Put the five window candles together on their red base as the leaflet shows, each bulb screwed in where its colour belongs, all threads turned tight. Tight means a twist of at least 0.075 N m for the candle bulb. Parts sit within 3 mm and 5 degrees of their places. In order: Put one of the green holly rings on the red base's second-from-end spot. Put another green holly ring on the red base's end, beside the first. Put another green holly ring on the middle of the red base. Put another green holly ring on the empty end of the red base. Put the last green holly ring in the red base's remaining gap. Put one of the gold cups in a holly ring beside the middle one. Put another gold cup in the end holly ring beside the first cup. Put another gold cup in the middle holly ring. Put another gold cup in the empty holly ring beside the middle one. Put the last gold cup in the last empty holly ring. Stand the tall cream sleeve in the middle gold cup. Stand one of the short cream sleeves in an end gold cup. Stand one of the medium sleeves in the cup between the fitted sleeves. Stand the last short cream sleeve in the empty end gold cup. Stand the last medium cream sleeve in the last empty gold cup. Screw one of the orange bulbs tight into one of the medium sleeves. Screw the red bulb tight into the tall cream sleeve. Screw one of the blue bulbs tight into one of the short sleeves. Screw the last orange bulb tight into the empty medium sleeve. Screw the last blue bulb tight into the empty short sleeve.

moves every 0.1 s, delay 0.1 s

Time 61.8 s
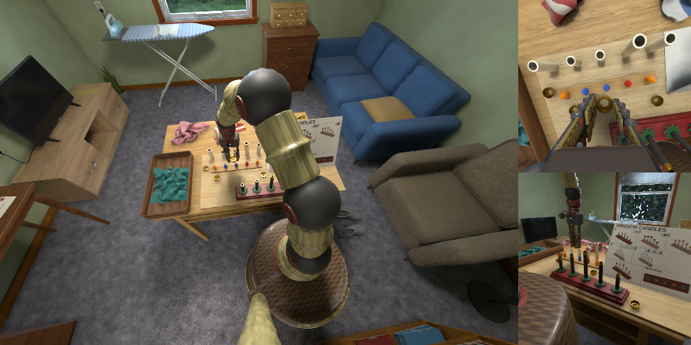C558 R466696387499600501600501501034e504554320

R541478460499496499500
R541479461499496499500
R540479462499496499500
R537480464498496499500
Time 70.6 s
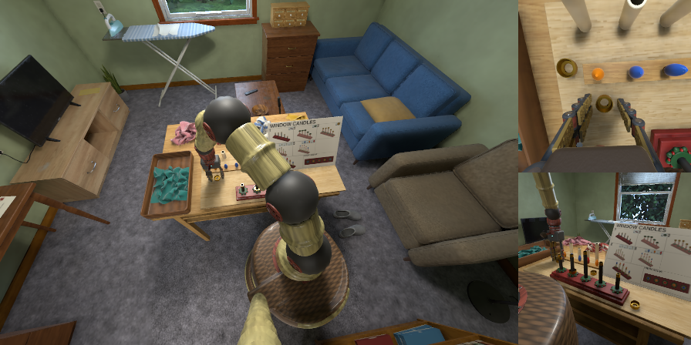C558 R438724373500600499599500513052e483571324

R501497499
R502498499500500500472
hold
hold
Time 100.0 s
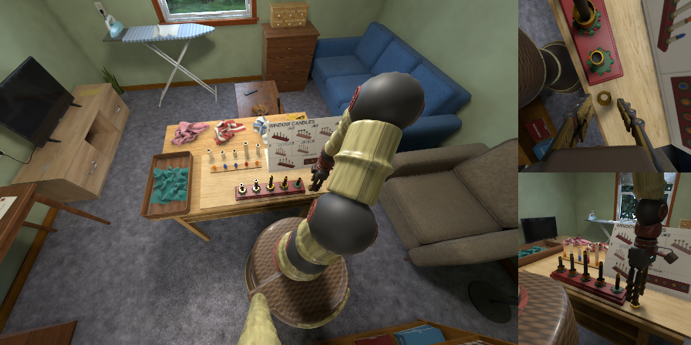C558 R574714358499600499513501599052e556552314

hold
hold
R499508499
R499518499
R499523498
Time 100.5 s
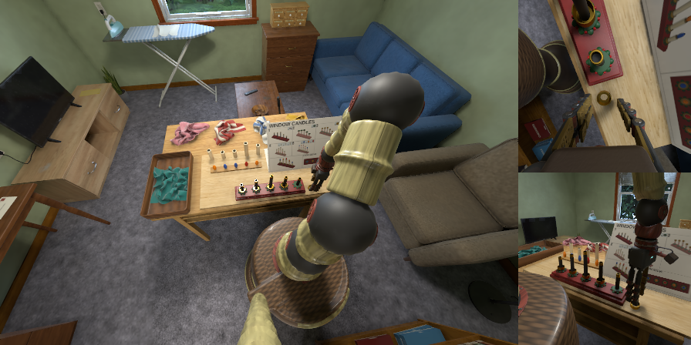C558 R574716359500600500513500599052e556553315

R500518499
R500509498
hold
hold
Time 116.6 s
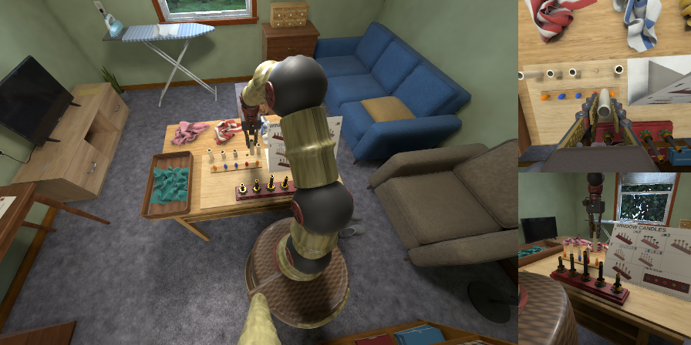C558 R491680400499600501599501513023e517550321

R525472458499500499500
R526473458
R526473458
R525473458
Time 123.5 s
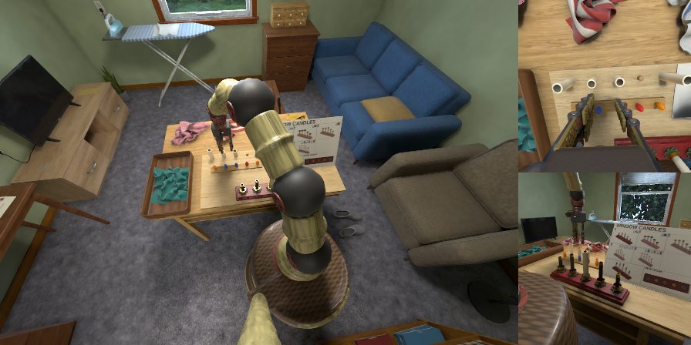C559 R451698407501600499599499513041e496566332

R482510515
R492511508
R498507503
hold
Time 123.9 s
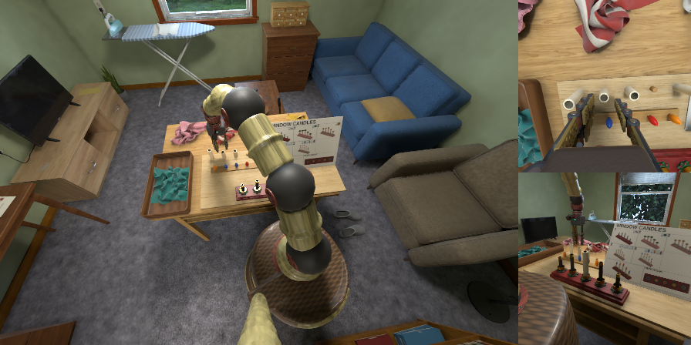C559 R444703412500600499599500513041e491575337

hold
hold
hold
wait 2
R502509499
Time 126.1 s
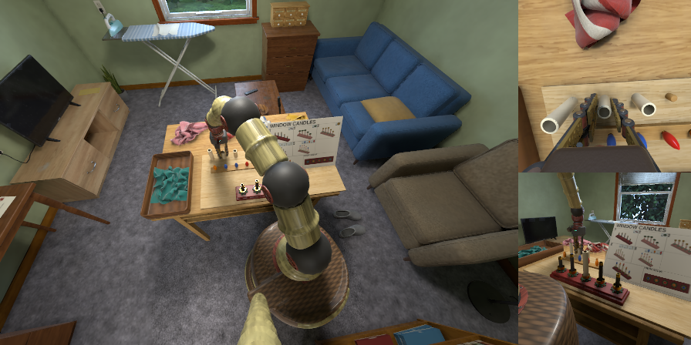C559 R444719412500600499599500513024e488584342

hold
hold
hold
hold
R502487499
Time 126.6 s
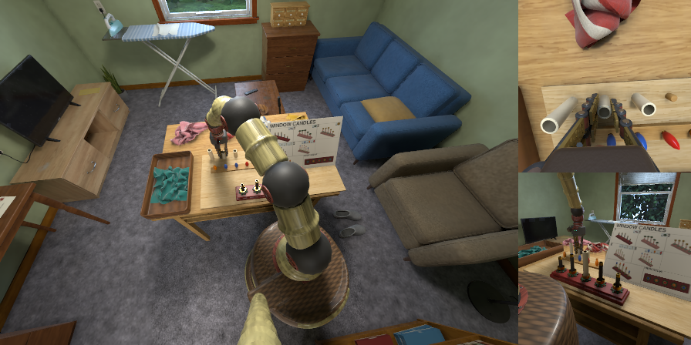C559 R444719412500600499599500513023e488584342

R502477499
R502468499
R504468495
R508472487
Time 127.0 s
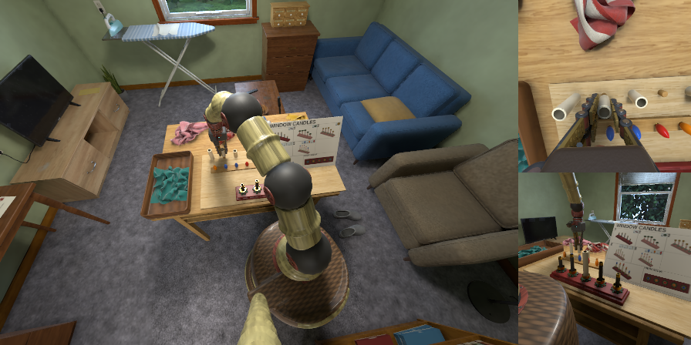C559 R444711412500600500599500513023e489580340

R514477476
R521481465
R525480458
R528481453
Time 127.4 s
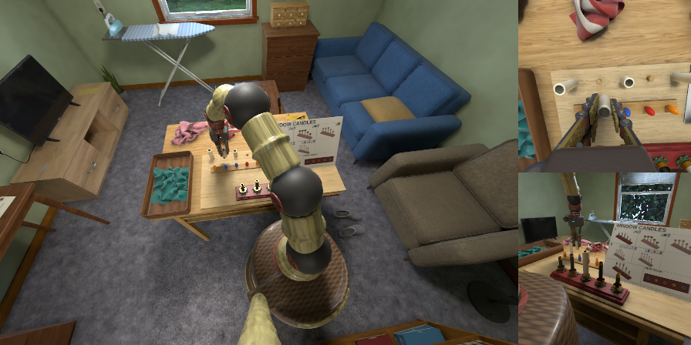C559 R450702402500600500599500513023e494569332

R528480453
R528481453
R527481453
R527481452
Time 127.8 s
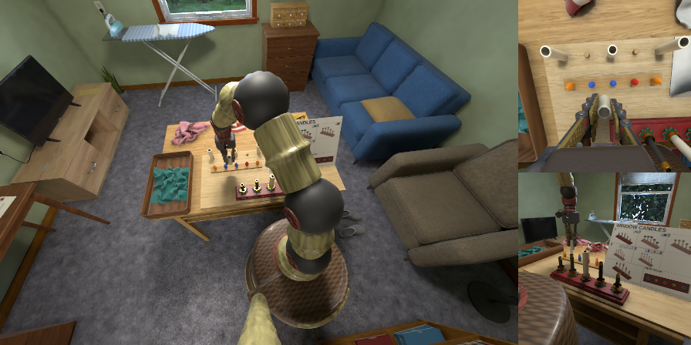C558 R461695383499600501599501513023e502555319

R528481453
R527482454
R525483457
R521486465
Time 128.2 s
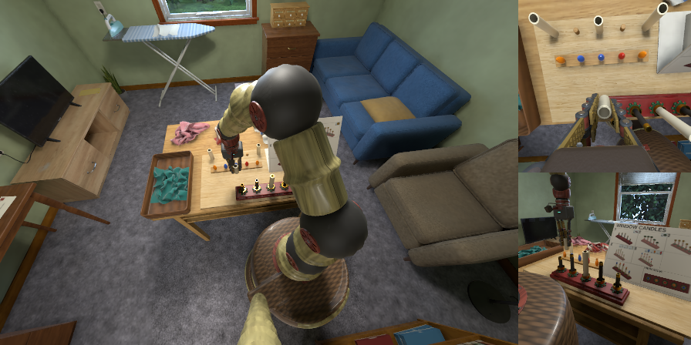C558 R471688365499600501599501513023e511545304

R516490474
R510498484
R506505491
R504506496
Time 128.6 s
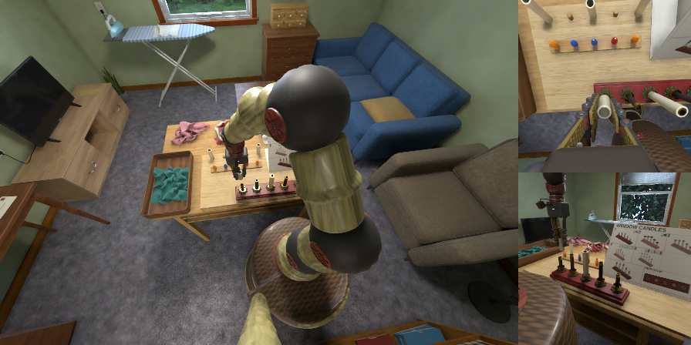C558 R476685356500600500599500513023e516540295

hold
hold
hold
hold
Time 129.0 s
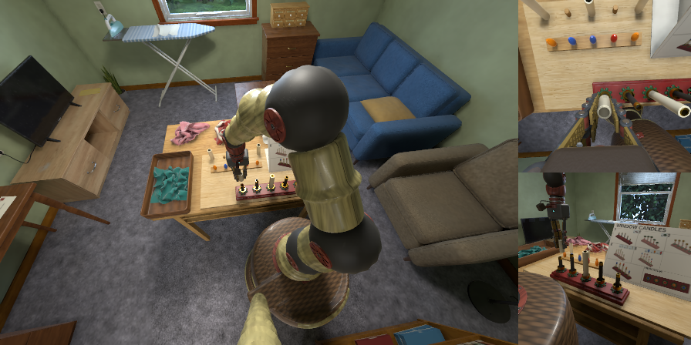C558 R477687355500600499599500513023e516541295

hold
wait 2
R502501493
R503504487
R503506486
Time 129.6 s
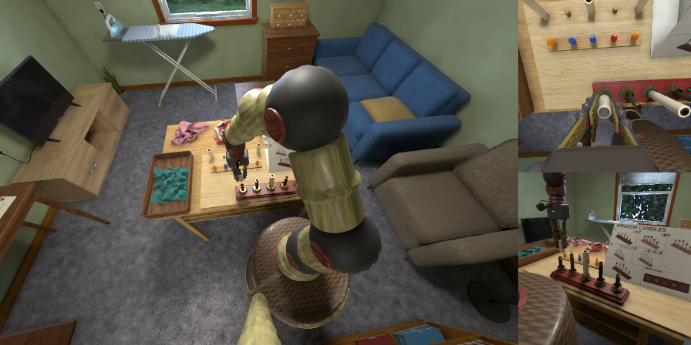C558 R477687354500600499599500513023e516540295

R502505490
R501506496
R501507499
R501507500
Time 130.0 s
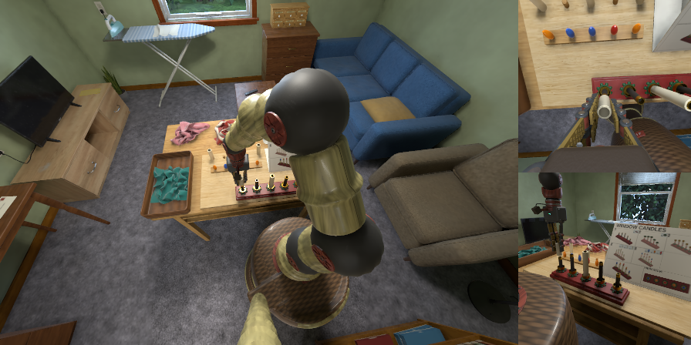C558 R477690350500600500599500513023e516541295

R501506500
R502503500
hold
hold
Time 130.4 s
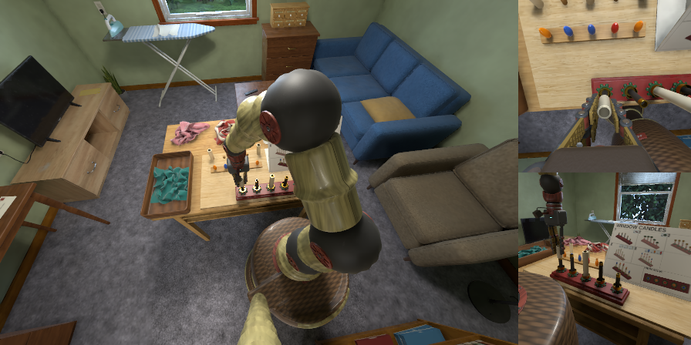C558 R478693350500600499599500513023e515542296

R501499499
hold
R501502499
R501507500
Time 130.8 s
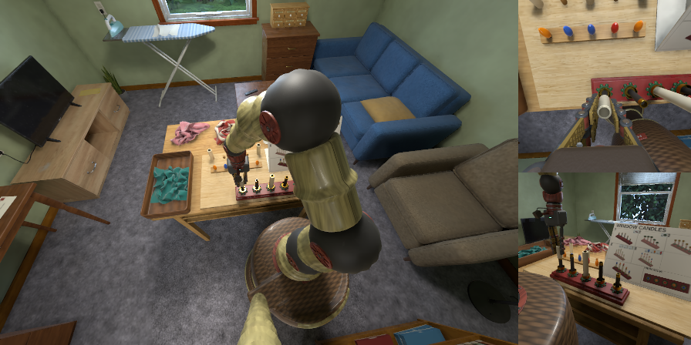C558 R478693350500600500599500513023e515542296

R501508499
R501504499
hold
hold
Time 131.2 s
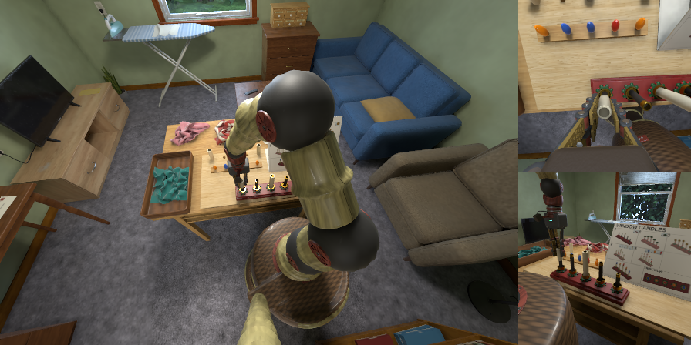C558 R478696350500600499599500513023e513543298

R501506500
R501514500
R501521500
R501521500
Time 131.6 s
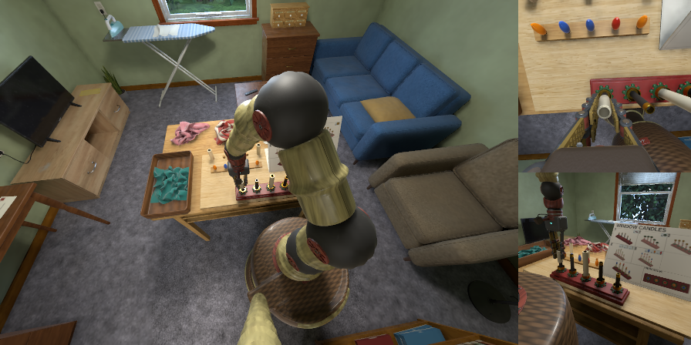C558 R477700350500600499599500513023e512545300

R501518500
R501513499500500501513
R501506500
hold
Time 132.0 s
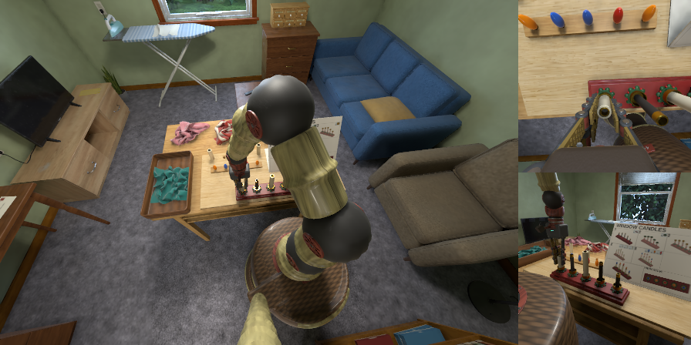C558 R478707350500600499599500512023e509549305

hold
R502499499
hold
R502498499
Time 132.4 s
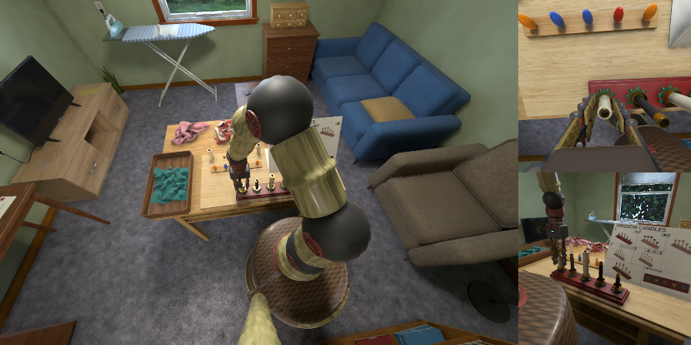C558 R478708350500600499599500513036e509549305

hold
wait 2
R501487500
R501474500
R500462501
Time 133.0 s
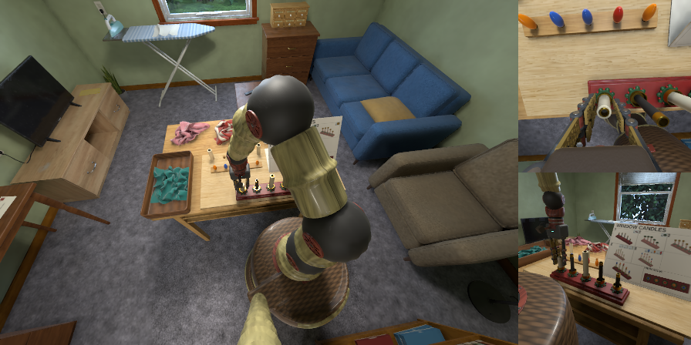C558 R478706350500600499599500513036e510548304

R499461502500500500505
R493467510
R486477518
R477489528
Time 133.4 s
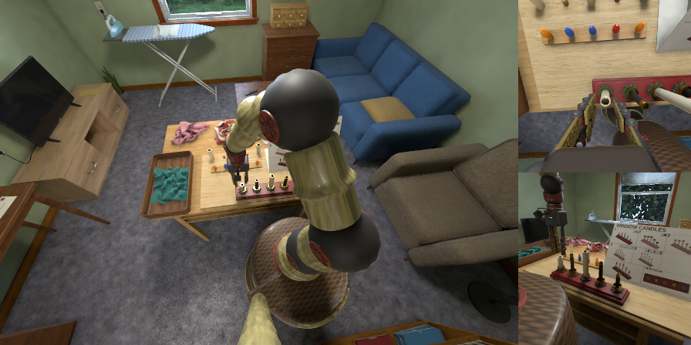C558 R476692352499600500599501513036e514542297

R470496535
R467500539
R466500541
R465500541
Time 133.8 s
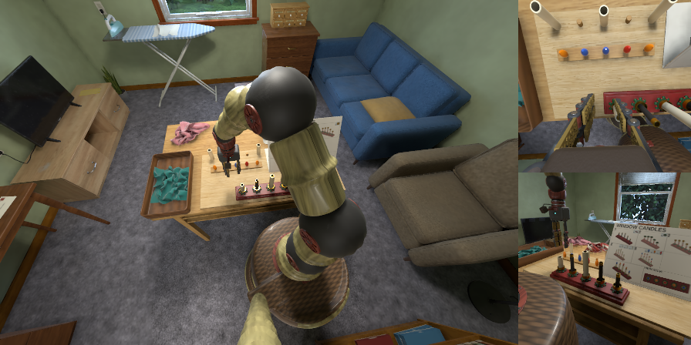C558 R465690365500600499599500513041e508546305

R465501541
R465501542
R465501542
R465501541
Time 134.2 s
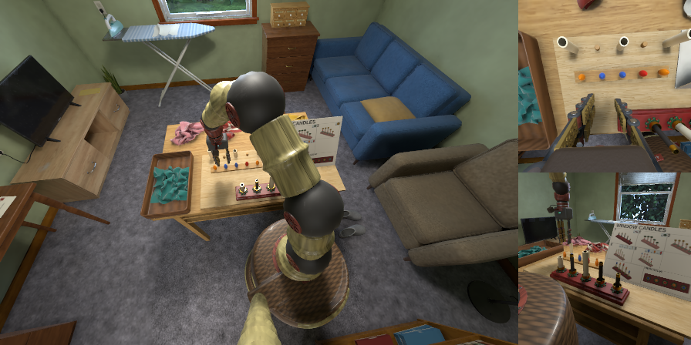C558 R450691382500600498599500513041e498555317

R465501541
R466501540
R468500538
R473501532
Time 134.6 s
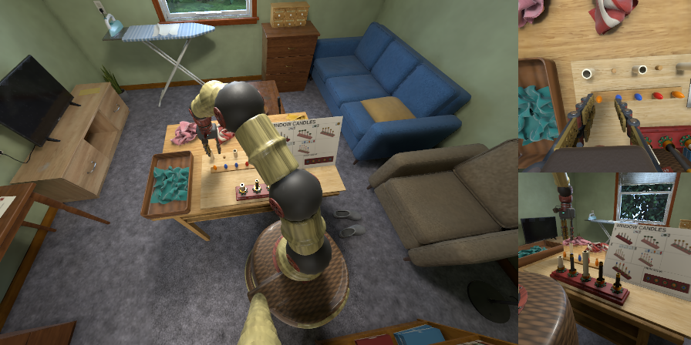C558 R435692398500600498599500513041e489566328

R480502525
R488505515
R495507508
R499506502
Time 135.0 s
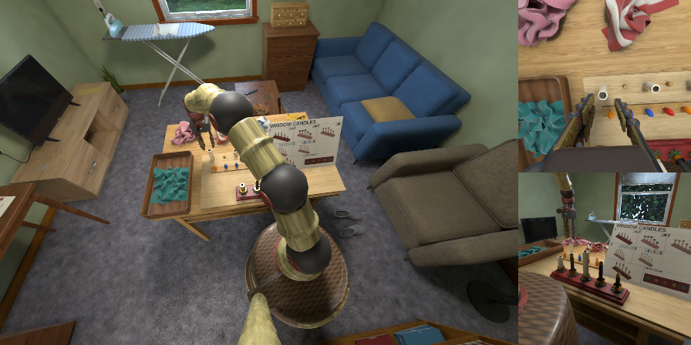C559 R426694409500600498599500513041e484576334

hold
R501499499501500500500
hold
hold
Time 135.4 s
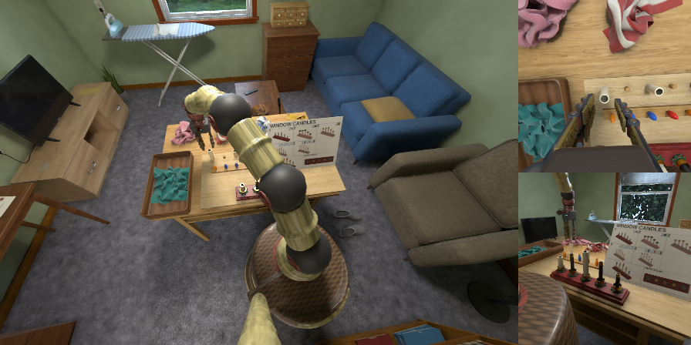C559 R425696410500600499599500513041e483577335

hold
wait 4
R502497500
hold
hold
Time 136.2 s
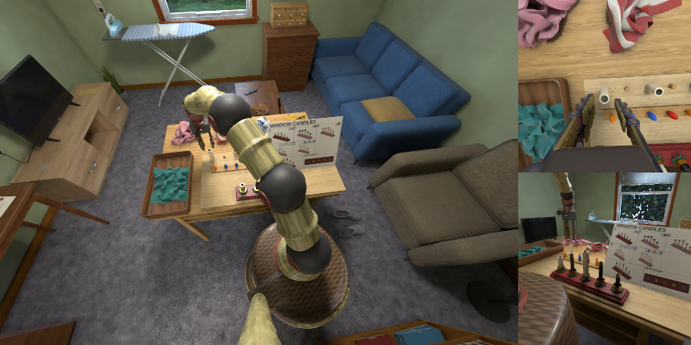C559 R425696410500600500599500513041e483577335

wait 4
R501509499
R501520498
R502529498
R501528500
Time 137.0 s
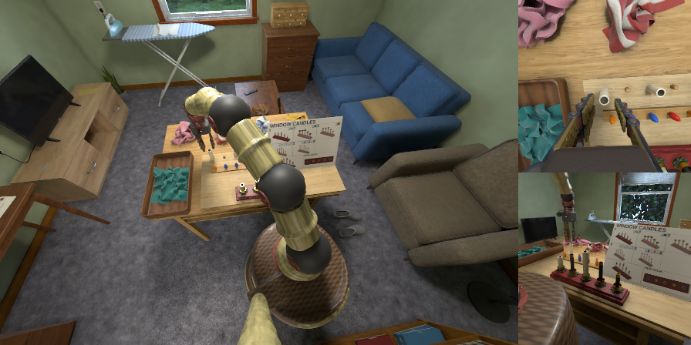C558 R425700410500600499599500513041e482579336

R502525499
R502519499
R501509499
hold
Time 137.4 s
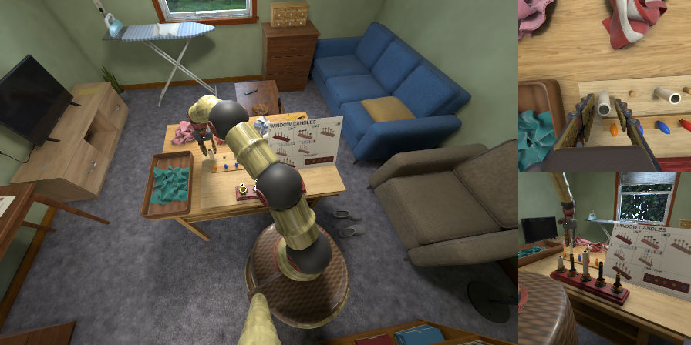C559 R426711410500600499599500513041e480585338

hold
R502498499500500500472
hold
hold
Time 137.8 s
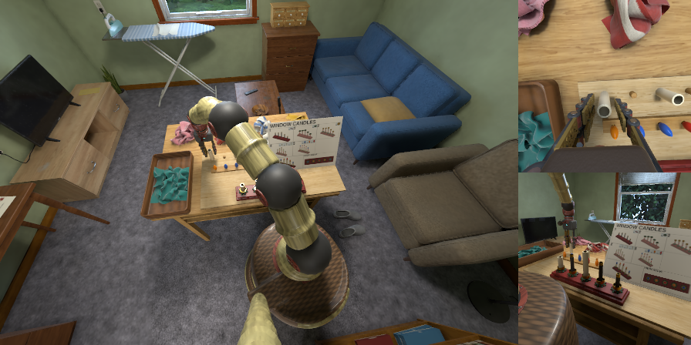C558 R425712410500600499599500513041e480585339

hold
hold
hold
hold
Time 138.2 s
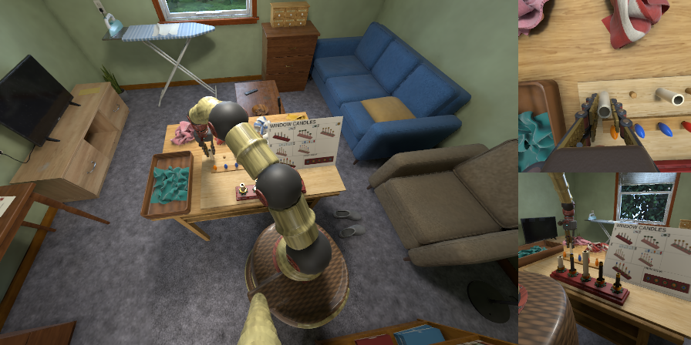C559 R426712410500600499599500513024e480586339

hold
hold
hold
R501488499
R502477499
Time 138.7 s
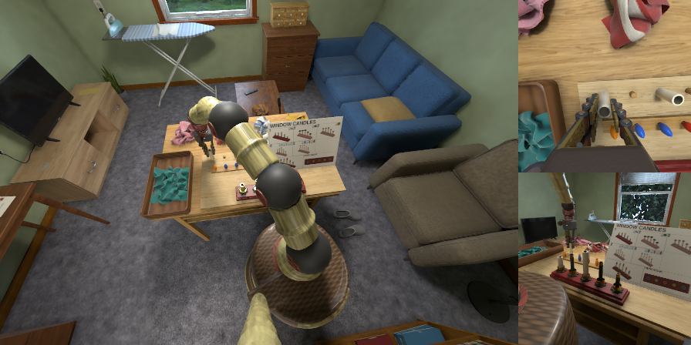C559 R426712410500600499599500513023e480585339

R503468499
R506467497
R513471491
R522476484
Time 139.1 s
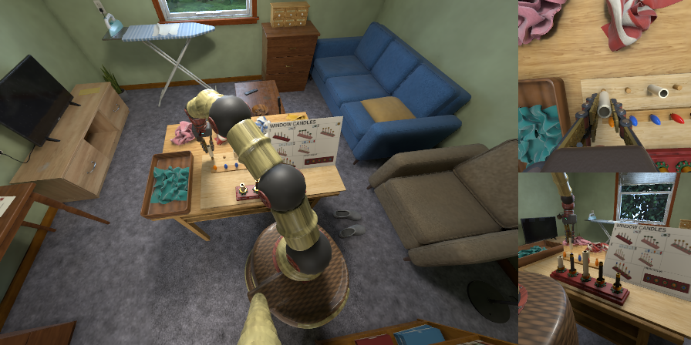C559 R427700409500600500599500513023e482579336

R533480476
R540480471
R544480467
R544480467
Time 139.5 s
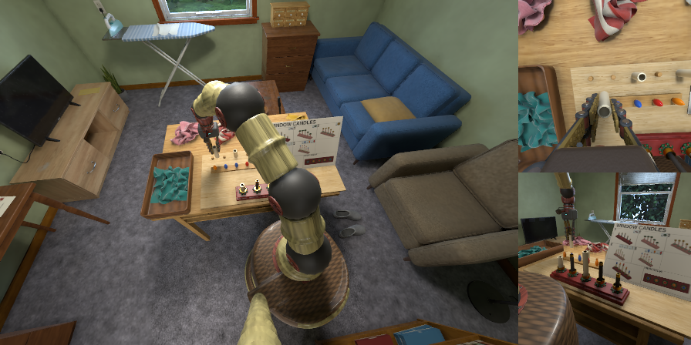C558 R440692399499600500599501513023e490566328

R544480467
R544481467
R544481467
R544480467
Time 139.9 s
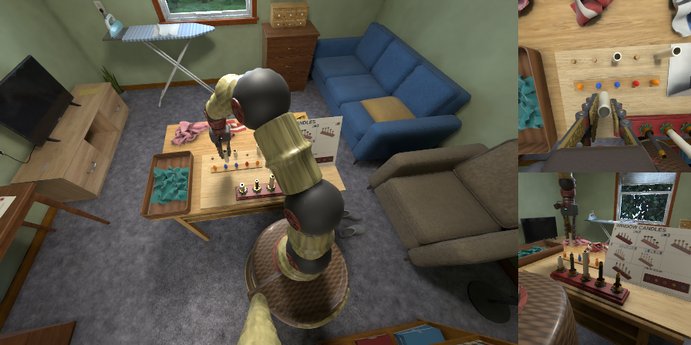C558 R457685386499600500599501513023e502553317

R544480467
R544480467
R545480468
R544480468
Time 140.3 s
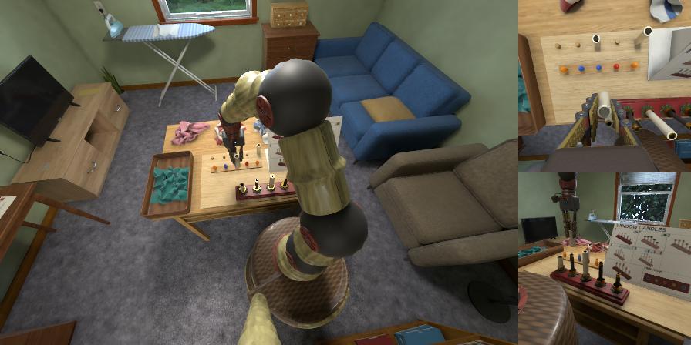C558 R474677373499600500599501513023e514543304

R543481469
R540483470
R533486475
R526490481
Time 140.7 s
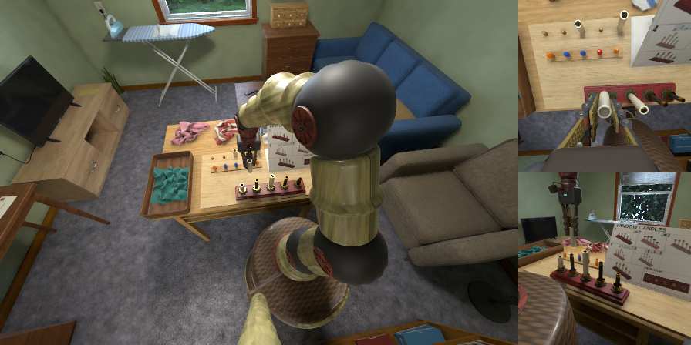C558 R490671361499600500599501513023e524536289

R517498489
R509505495
R504506498
hold
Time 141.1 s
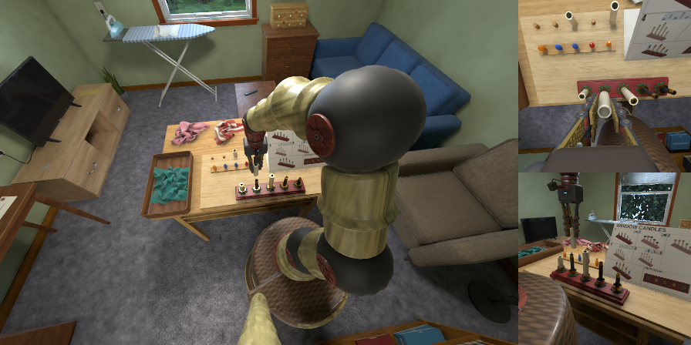C558 R496671358500600499599500513023e528535284

hold
hold
hold
hold
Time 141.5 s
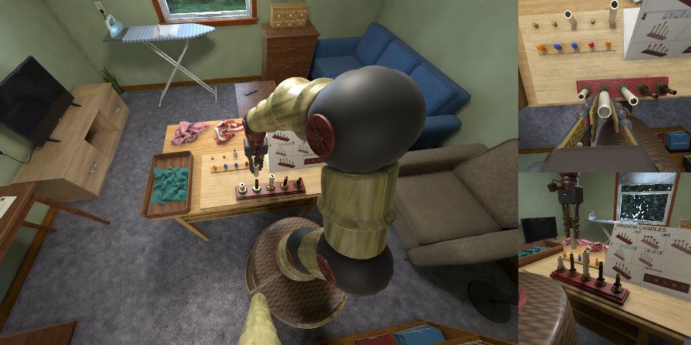C558 R496671357500600499599500513023e528535284

hold
hold
hold
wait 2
R502502493
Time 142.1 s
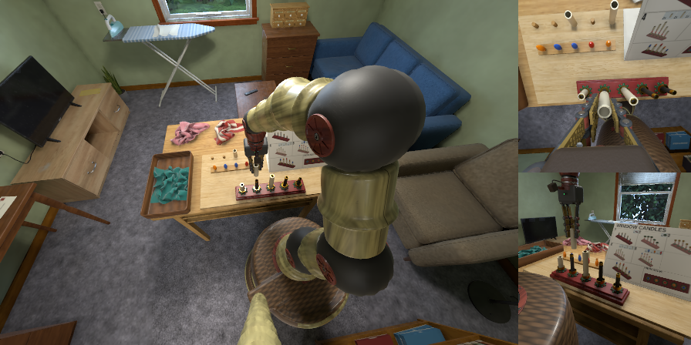C558 R496671357500600499599500513023e528535284

R502505487
R502507486
R502506490
R502507495
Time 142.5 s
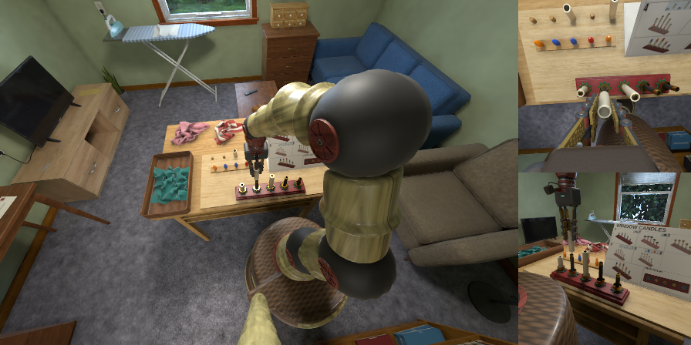C558 R496674353500600500599500513023e528535282

R501507499
R501508500
R501507500
hold
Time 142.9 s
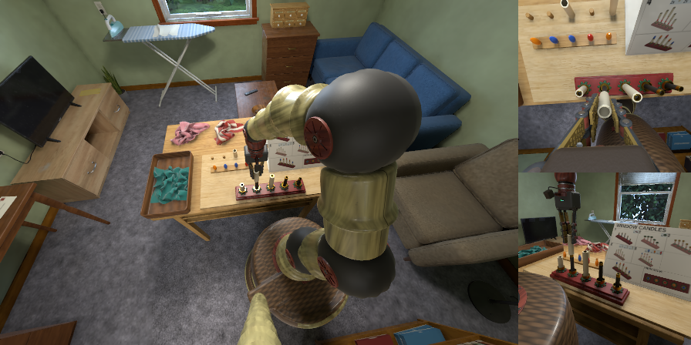C558 R497677353500600499599500513023e528535283

hold
R502498499
hold
hold
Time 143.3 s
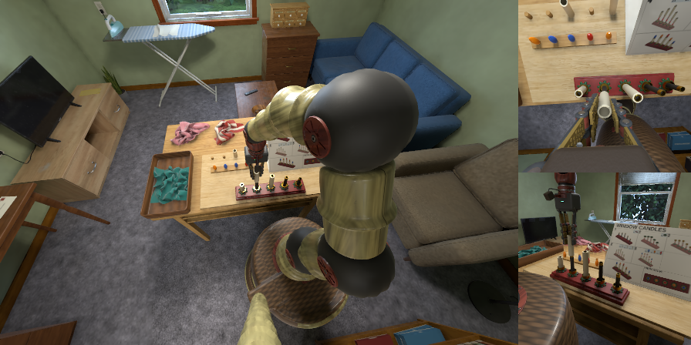C558 R497678353500600499599500513023e527536284

hold
hold
R500499500
hold
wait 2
